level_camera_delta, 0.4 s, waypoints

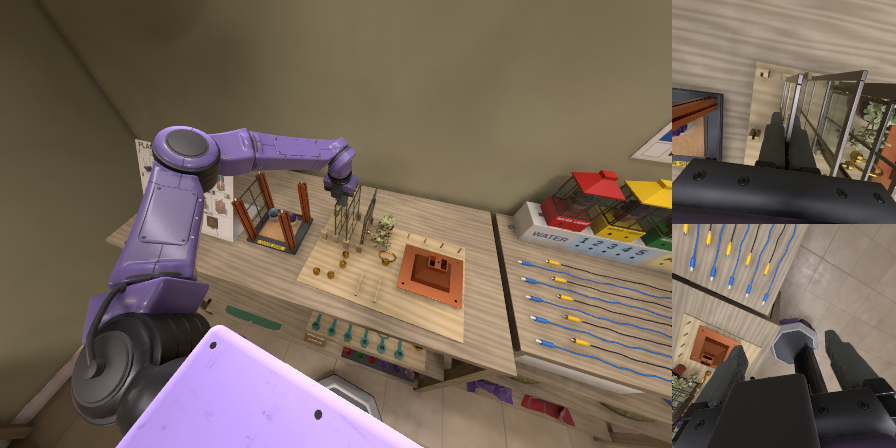R 612 293 81, 0 100 0, 32 0 -95, 94. L 22 539 553, 8 98 19, 93 0 -37, 7. Base. Head 26 50. Camera 694, 0 77 64, 100 0 0

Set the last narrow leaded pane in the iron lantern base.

R500500500 L453347475500496500493
